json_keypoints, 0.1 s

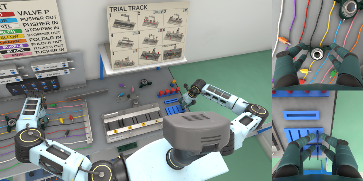R 395 -384 60, -1 -1 -100, 0 -100 1, 12, tips 19 -14 131, 19 14 131, -19 14 131, -19 -14 131. L 506 495 55, -8 19 -98, 93 37 0, 64, tips 19 40 131, 19 -40 131, -19 -40 131, -19 40 131. Base. Camera -3 254 1107, 46 -29 -84, -30 -94 15
{"right": {"points": [396.1, -383.5, 180.4, 395.4, -368.3, 60.3, 395.4, -400.0, 60.5], "thumb": [18.6, -14.0, 131.2], "index": [18.6, 13.9, 130.8], "middle": [-18.6, 13.9, 131.1], "ring": [-18.6, -13.7, 130.9]}, "left": {"points": [515.3, 471.8, 172.8, 544.8, 510.5, 55.4, 467.3, 479.3, 55.4], "thumb": [18.6, 40.0, 131.2], "index": [18.6, -39.8, 131.3], "middle": [-18.6, -39.8, 131.3], "ring": [-18.6, 39.8, 130.8]}, "base": [0.0, 0.0, 0.000]}

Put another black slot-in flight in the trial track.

{"right": {"points": [396.2, -382.9, 166.9, 395.6, -368.0, 46.8, 395.7, -399.1, 47.0], "thumb": [18.6, -14.1, 130.8], "index": [18.6, 14.0, 130.8], "middle": [-18.6, 13.3, 131.4], "ring": [-18.6, -14.2, 130.8]}, "left": {"points": [515.3, 471.9, 172.8, 544.9, 510.7, 55.4, 467.1, 479.3, 55.4], "thumb": [18.6, 39.9, 130.8], "index": [18.6, -40.1, 130.9], "middle": [-18.6, -40.1, 130.9], "ring": [-18.6, 40.4, 130.6]}, "base": [-0.1, 0.1, 0.000]}
